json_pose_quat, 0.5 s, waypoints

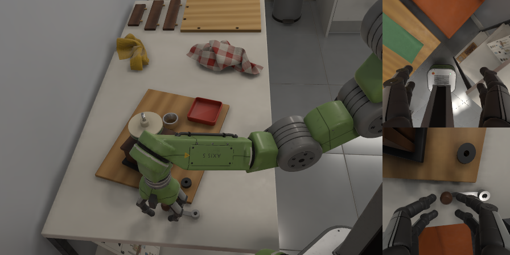R 498 -420 33, 3 -5 -100, -61 79 -6, 37, tips 18 -26 146, 18 27 147, -18 25 146, -18 -26 146. L 512 -57 146, 0 0 -100, 0 -100 0, 126, tips 18 74 147, 18 -74 147, -18 -74 147, -18 74 147. Base. Camera 644 -6 832, -35 -56 -76, -80 59 -7
{"right": {"position": [0.498, -0.420, 0.033], "rotation": [0.006, -0.324, 0.946, -0.028], "gripper": 0.037, "thumb": [0.018, -0.026, 0.146], "index": [0.018, 0.027, 0.147], "middle": [-0.018, 0.025, 0.146], "ring": [-0.018, -0.026, 0.146]}, "left": {"position": [0.512, -0.057, 0.146], "rotation": [0.000, 1.000, 0.001, 0.000], "gripper": 0.126, "thumb": [0.018, 0.074, 0.147], "index": [0.018, -0.074, 0.147], "middle": [-0.018, -0.074, 0.147], "ring": [-0.018, 0.074, 0.147]}, "base": [0.000, 0.000, 0.000]}

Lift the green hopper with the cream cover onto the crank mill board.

{"right": {"position": [0.482, -0.458, 0.123], "gripper": 0.084, "thumb": [0.018, -0.052, 0.146], "index": [0.018, 0.052, 0.147], "middle": [-0.018, 0.052, 0.146], "ring": [-0.018, -0.052, 0.146]}, "left": {"position": [0.512, -0.057, 0.147], "rotation": [0.001, 1.000, 0.001, 0.000]}}
